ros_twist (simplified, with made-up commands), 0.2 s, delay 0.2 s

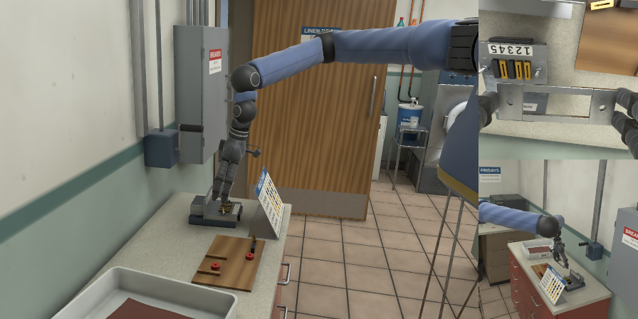R 696 -461 172, 22 -6 -97, 16 99 -3, 130, tips 0 -79 177, 15 74 179, -15 74 179. Camera 676 745 650, -2 -95 -30, -100 1 3

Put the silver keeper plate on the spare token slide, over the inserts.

twist: {linear: {x: -0.001, y: -0.150, z: -0.145}, angular: {x: 0.13, y: 0.29, z: 0.02}}
gripper: {position: 0.116}
thumb: {thumb_x: 0.000, thumb_y: 0.000, thumb_z: 0.000}
index: {index_x: 0.000, index_y: 0.000, index_z: 0.000}
middle: {middle_x: 0.000, middle_y: 0.000, middle_z: 0.000}
